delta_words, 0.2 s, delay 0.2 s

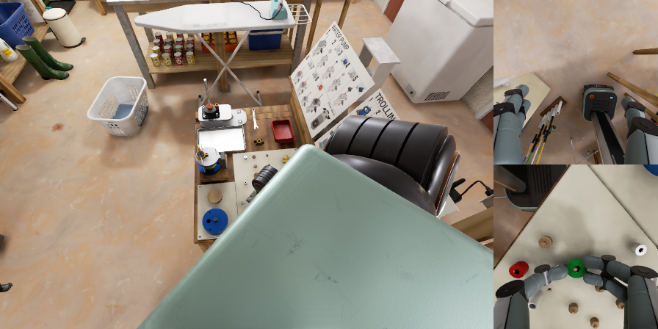R 61 839 336, 0 100 0, -79 0 62, 18, tips 0 -19 131, 12 17 132, -12 17 132. L -598 589 -6, 0 100 0, 64 0 77, 126, tips 0 75 145, 12 -74 147, -12 -74 147. Base. Head -50 57. Camera 1675, 0 84 55, 100 0 0

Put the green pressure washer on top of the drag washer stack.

R left 1 down 1 away 1 tipaway 0 close 1t500499497i500497498m500497498 L right 0 B500500500
